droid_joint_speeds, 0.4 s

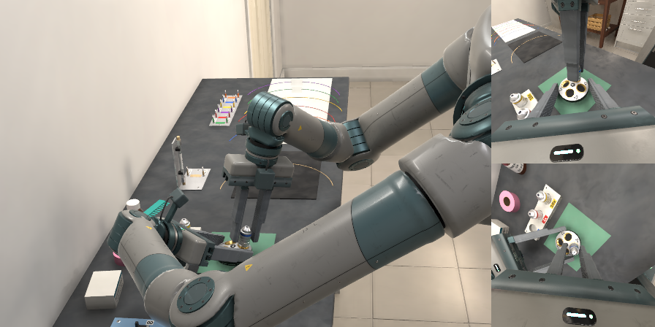R joints 45 14 -51 117 -137 113 121, 540 -11 899, 21 15 -96, -75 -61 -26, 31. L joints 58 29 -73 78 -60 71 -84, 563 7 874, -39 -75 -53, -89 46 0, 75. Torso joints 741. Base. Camera 85 1085 1650, 33 -83 -45, -94 -34 -7

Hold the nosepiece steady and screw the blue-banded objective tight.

[0.53, 0.29, -0.68, 0.00, 0.43, -0.57, -1.70, 0.76, 0.00, 0.00, 0.00, 0.00, 0.00, 0.00, 0.00, 0.47, 0.001, 0.000, 0.000, 0.000]
